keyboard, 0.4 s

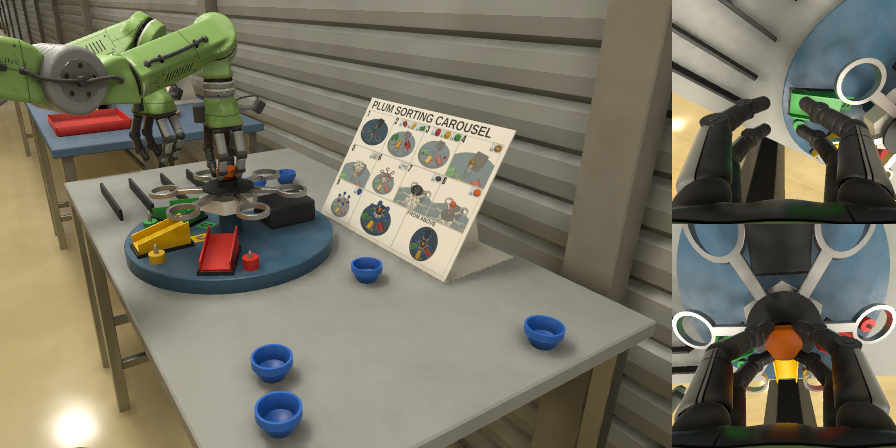R -223 326 1061, 0 100 0, 51 0 -86, 19, tips 19 -18 147, 18 17 146, -18 16 146, -18 -16 146. L -395 326 1188, 0 100 0, 89 0 -46, 31, tips 19 24 147, 18 -23 146, -18 -24 147, -18 23 147. Base. Camera 489, 0 39 92, 100 0 0

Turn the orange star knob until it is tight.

R> d1 e50 x19 thumb 1 19 -12 index 0 -23 -18 middle 0 -25 -18 ring 0 23 -17
